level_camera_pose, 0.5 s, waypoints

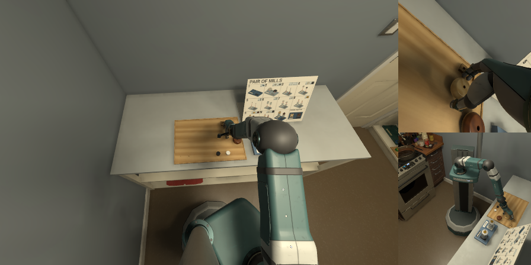R 176 852 460, 0 100 -1, 1 1 100, 68, tips 15 5 124, 24 88 125, 6 89 125. Base. Head 62 62. Camera 885, 0 88 47, 100 0 0
R544713365500600499501501600068t500500500i500500500m500500500 B500500500 E500500

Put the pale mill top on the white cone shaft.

R544713365500600499501501600054t500508500i500492500m501492500
